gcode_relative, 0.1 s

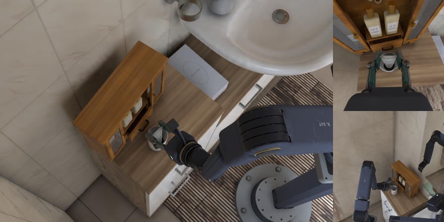R 560 -108 106, 54 -61 -58, -75 -66 1, 39. Camera 593 223 1123, -6 -36 -93, -100 5 4

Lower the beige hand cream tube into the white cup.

G91 G1 X0.2 Y-0.1 Z-0.8 A0.0 B0.0 C0.0 S34.7
